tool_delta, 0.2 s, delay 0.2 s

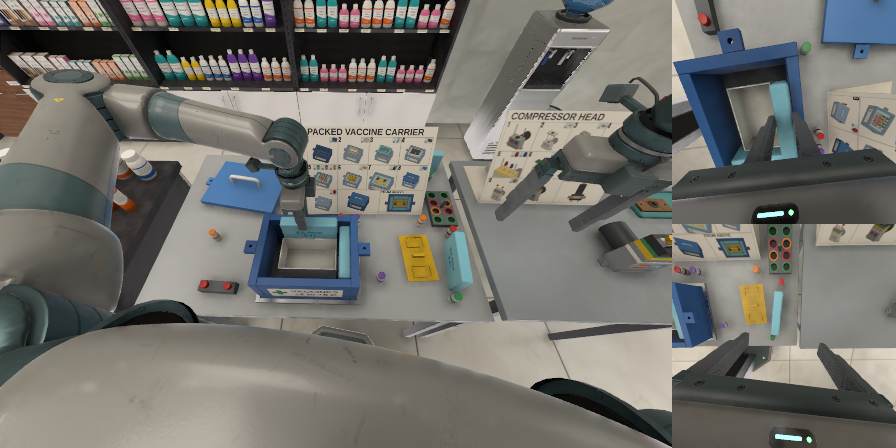R 397 365 242, 0 100 0, 98 0 -18, 128. L -93 530 345, 0 100 0, 2 0 100, 32. Base. Camera 693, 0 85 53, 100 0 0

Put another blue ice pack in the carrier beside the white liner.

R500500500 L499500516500500500490 B500500500
